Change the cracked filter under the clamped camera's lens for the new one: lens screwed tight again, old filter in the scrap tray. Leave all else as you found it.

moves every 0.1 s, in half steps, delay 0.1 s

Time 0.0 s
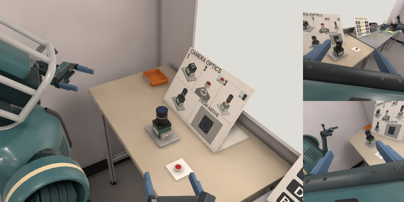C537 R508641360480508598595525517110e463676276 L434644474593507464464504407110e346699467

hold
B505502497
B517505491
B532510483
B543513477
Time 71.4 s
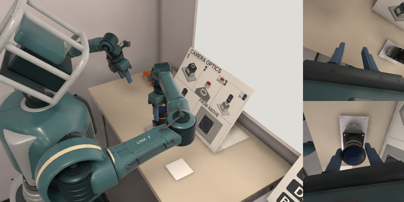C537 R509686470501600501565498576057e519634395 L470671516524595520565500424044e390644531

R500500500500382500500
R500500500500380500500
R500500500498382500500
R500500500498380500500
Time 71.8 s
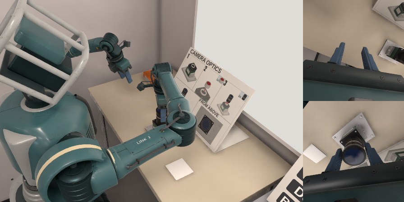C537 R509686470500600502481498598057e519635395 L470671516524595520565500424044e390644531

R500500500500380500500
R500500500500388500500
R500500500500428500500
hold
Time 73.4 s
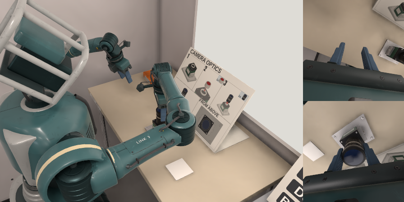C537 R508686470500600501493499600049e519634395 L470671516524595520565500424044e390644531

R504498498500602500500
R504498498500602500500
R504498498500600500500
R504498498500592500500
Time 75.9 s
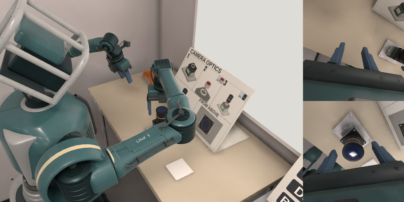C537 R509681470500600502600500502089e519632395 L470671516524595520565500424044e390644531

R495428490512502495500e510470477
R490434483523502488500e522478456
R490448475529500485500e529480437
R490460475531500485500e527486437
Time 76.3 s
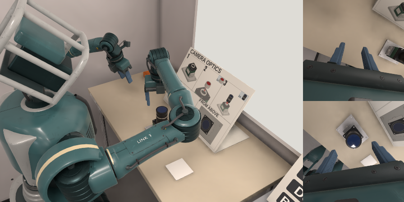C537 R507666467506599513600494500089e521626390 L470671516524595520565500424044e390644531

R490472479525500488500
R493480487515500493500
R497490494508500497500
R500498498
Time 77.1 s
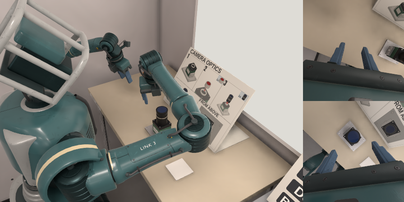C537 R505660463514595529599486499089e525623379 L470671516524595520565500424044e390644531

hold
hold
hold
hold
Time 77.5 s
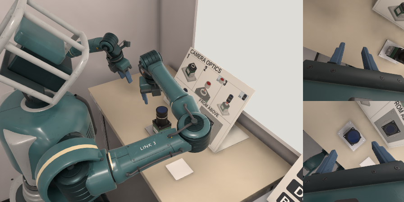C537 R505660463514595529599486499089e525623379 L470671516524595520565500424044e390644531

done
